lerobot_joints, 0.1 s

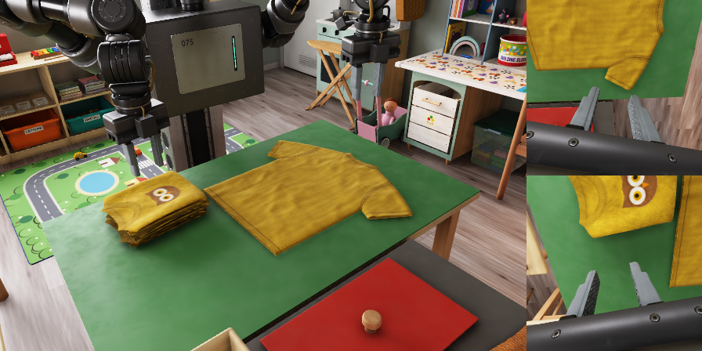R joints 135 37 -128 109 -72 31 142, 493 -318 213, 0 0 -100, -21 98 0, 43. L joints 132 2 -136 65 -70 56 135, 611 153 291, 0 0 -100, 19 98 0, 40. Torso joints 589. Base. Camera 1256 -478 626, -75 42 -52, 51 86 -5
{"right_j1.pos": 135.3, "right_j2.pos": 37.3, "right_j3.pos": -128.1, "right_j4.pos": 108.6, "right_j5.pos": -72.0, "right_j6.pos": 30.5, "right_j7.pos": 141.9, "right_grip.pos": 39, "left_j1.pos": 132.1, "left_j2.pos": 1.5, "left_j3.pos": -136.5, "left_j4.pos": 65.1, "left_j5.pos": -70.0, "left_j6.pos": 56.1, "left_j7.pos": 134.7, "left_grip.pos": 36, "t1.pos": 589.4, "forward.pos": 0.0, "left.pos": 0.0, "turn_left.pos": 0.0}

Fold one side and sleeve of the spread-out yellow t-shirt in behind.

{"right_j1.pos": 132.2, "right_j2.pos": 32.8, "right_j3.pos": -127.2, "right_j4.pos": 105.4, "right_j5.pos": -69.8, "right_j6.pos": 30.2, "right_j7.pos": 135.1, "right_grip.pos": 29, "left_j1.pos": 129.8, "left_j2.pos": 2.0, "left_j3.pos": -138.8, "left_j4.pos": 65.0, "left_j5.pos": -65.6, "left_j6.pos": 54.9, "left_j7.pos": 127.8, "left_grip.pos": 36, "t1.pos": 589.4, "forward.pos": 0.0, "left.pos": 0.0, "turn_left.pos": 0.0}
